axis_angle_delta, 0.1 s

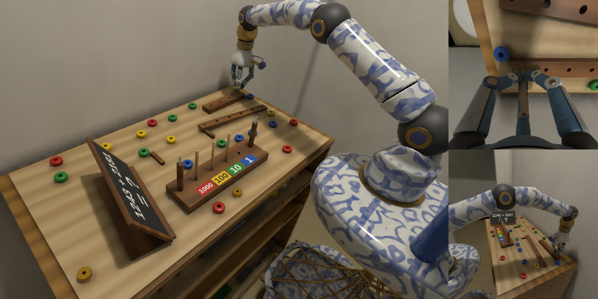R 681 -100 69, 0 0 -100, 50 87 0, 4, tips 0 -10 147, 9 5 147, -9 5 147. Base. Camera 54 682 570, 49 -58 -64, -70 -70 10

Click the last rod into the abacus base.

position: 0.0 0.0 1.0; gripper: 0.0; thumb: 0.0 0.5 -0.3; index: -0.8 -0.4 -0.4; middle: 0.7 -0.4 -0.4
base: 0.0 0.0 0.0
